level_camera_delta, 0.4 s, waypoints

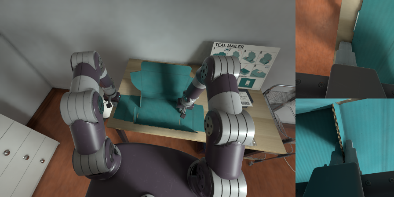R 224 760 419, 3 98 18, 99 0 -14, 7. L -224 779 465, 0 100 -1, 99 0 -16, 0. Base. Camera 1531, 0 83 55, 100 0 0

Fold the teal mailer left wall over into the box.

R500507500499499500493 L506502500500500499500 B500500500
